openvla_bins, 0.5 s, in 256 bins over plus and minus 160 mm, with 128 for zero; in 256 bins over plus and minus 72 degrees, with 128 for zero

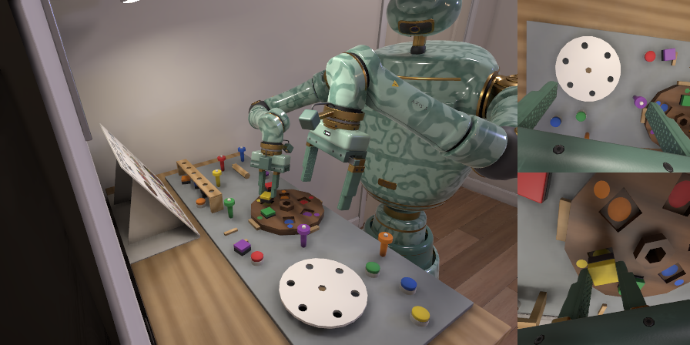R 27 60 957, -9 97 22, 88 18 -45, 31. L 123 30 589, -16 92 36, -42 -39 82, 110. Base. Camera 550, -5 -89 -45

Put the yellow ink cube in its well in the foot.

129 137 133 128 129 128 46 128 128 128 128 128 128 255 128 128 128
